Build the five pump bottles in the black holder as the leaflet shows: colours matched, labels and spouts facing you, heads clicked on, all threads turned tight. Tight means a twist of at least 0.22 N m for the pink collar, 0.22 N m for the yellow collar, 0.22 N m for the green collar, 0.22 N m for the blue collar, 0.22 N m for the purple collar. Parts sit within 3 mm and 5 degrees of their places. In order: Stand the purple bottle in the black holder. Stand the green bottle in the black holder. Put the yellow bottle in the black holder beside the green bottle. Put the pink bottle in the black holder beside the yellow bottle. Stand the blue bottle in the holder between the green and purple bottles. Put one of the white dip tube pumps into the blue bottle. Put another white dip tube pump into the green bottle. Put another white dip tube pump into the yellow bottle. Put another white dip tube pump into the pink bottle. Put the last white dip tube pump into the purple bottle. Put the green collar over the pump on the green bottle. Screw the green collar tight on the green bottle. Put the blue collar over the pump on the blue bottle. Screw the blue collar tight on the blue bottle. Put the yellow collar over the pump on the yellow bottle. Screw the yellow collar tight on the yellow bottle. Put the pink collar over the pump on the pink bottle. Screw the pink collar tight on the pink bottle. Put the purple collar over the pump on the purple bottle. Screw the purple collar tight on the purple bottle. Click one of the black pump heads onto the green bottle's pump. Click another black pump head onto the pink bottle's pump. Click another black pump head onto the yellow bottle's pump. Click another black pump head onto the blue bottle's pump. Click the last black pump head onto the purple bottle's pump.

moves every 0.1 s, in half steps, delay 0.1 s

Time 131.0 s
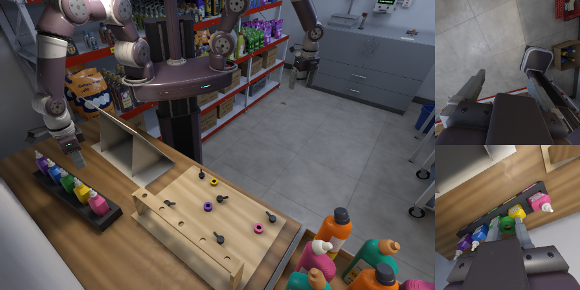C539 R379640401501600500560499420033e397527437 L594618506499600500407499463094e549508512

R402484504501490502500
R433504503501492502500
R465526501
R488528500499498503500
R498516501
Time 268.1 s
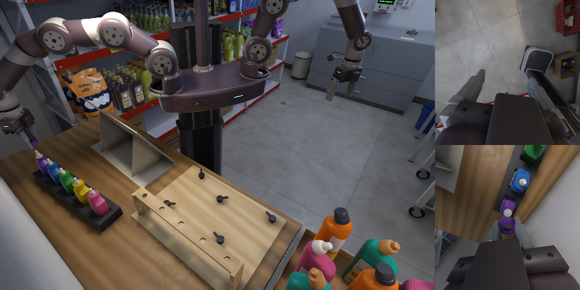C539 R325641424500600500502500400032e382547440 L627618479499600500407499463094e582508486

hold
R504498499
hold
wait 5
R499516498
R497534499
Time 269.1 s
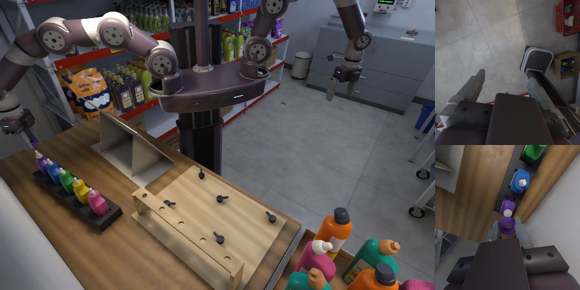C539 R325641424500600500502500400032e382547440 L627618479499600500407499463094e582508486

R497550499
R496556501
R497546499
R501532502
R503518501
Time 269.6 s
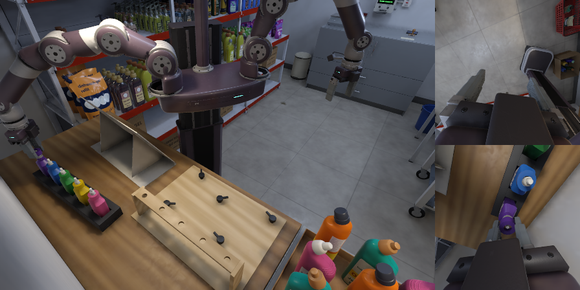C539 R324653424500600500502500400032e379557439 L627618479499600500407499463094e582508486

R503512501500508500500
R503510501502546499500
R503510501502588499500
R502508499500610500500
R502508499500614500500
